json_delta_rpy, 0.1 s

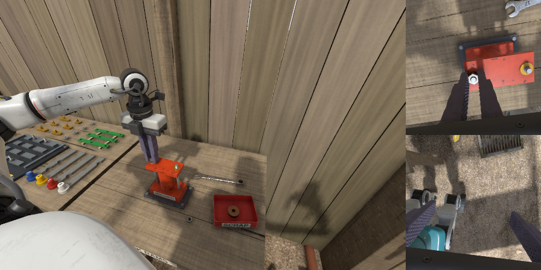R 300 -270 362, 0 0 -100, 0 -100 0, 128. L 352 459 167, 0 0 -100, 34 -94 0, 16. Base. Camera 138 57 546, 64 53 -56, 64 -77 0

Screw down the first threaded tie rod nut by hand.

{"left": {"position": {"x": 0.4, "y": -0.5, "z": -0.1}, "rotation": {"roll": 0.4, "pitch": 0.1, "yaw": -10.6}, "grip": 0.24}}
